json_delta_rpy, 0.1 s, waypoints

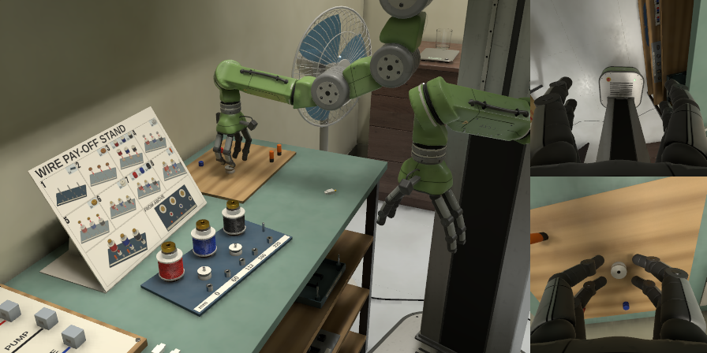R 215 -654 57, 0 1 -100, 99 11 0, 39, tips 18 -28 147, 18 27 147, -18 28 146, -18 -27 147. L 387 35 171, 0 0 -100, 0 -100 0, 126, tips 18 74 147, 18 -74 147, -18 -74 147, -18 74 147. Base. Camera 1255 439 748, -65 -61 -45, -67 74 -3

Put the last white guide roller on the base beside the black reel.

{"right": {"position": {"x": -0.5, "y": -0.6, "z": -17.2}, "rotation": {"roll": -0.4, "pitch": 0.1, "yaw": 0.0}, "thumb": {"thumb_x": 0.0, "thumb_y": -1.5, "thumb_z": -0.2}, "index": {"index_x": 0.0, "index_y": -0.2, "index_z": 0.0}, "middle": {"middle_x": 0.0, "middle_y": 0.2, "middle_z": 0.2}, "ring": {"ring_x": 0.0, "ring_y": -0.1, "ring_z": -0.1}}, "left": {"position": {"x": -0.1, "y": 0.4, "z": 0.1}, "rotation": {"roll": -0.1, "pitch": -0.1, "yaw": 0.0}}, "base": {"forward": 0.6, "left": 0.1, "turn_left": 0.0}}
